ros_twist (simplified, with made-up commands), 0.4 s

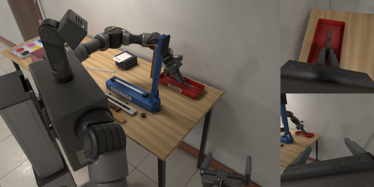R 399 -451 1030, 84 54 -7, 53 -78 32, 110. L 711 163 839, 29 -50 -81, -95 -27 -17, 13. Base. Camera -37 -705 1683, 36 68 -64, 86 -51 -6

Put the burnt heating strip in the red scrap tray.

right_twist: {linear: {x: 0.000, y: 0.000, z: 0.000}, angular: {x: 0.00, y: 0.00, z: 0.00}}
right_gripper: {position: 0.110}
left_twist: {linear: {x: 0.000, y: -0.004, z: -0.068}, angular: {x: 0.00, y: 0.00, z: 0.00}}
left_gripper: {position: 0.000}
cmd_vel: {linear: {x: 0.000, y: 0.000}, angular: {z: 0.000}}
